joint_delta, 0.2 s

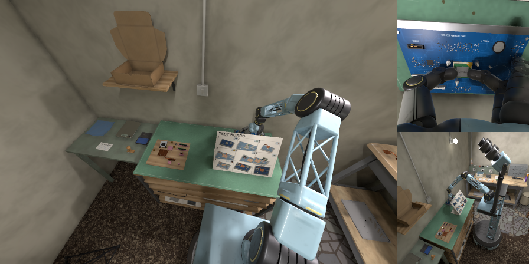R joints 15 60 20 81 -25 44 -82, 841 -30 858, 0 1 -100, -11 99 1, 19, tips 0 -23 158, 30 111 168, 0 19 160, -30 111 168. Torso joints 591. Base. Head 15 48. Camera 16 224 1741, 65 17 -74, 26 -97 0

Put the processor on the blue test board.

R500500500500500500500507t500496500i500505496m500505500r500506496
